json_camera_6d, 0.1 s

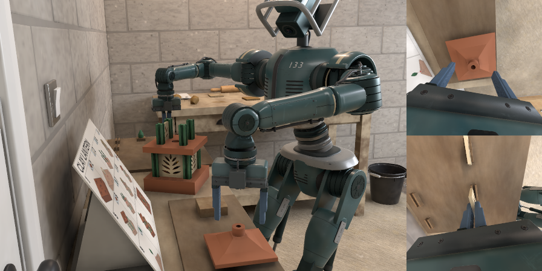R -146 -31 1619, 1 97 24, 97 -8 25, 5. L 78 170 856, 2 97 24, 98 4 -22, 84. Base. Camera 479, -3 -97 -24
{"right": {"position": [-0.146, -0.031, 1.619], "rotation": [-0.258, -0.227, 0.939, 0.966, -0.075, 0.247], "gripper": 0.005}, "left": {"position": [0.078, 0.170, 0.856], "rotation": [0.219, -0.240, 0.946, 0.976, 0.037, -0.217], "gripper": 0.084}, "base": [0.000, 0.000, 0.000]}

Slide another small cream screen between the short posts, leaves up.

{"right": {"position": [-0.145, -0.078, 1.595], "rotation": [-0.390, -0.216, 0.895, 0.921, -0.114, 0.374], "gripper": 0.006}, "left": {"position": [0.078, 0.170, 0.856], "rotation": [0.219, -0.240, 0.946, 0.976, 0.037, -0.217], "gripper": 0.084}, "base": [0.000, 0.000, 0.000]}
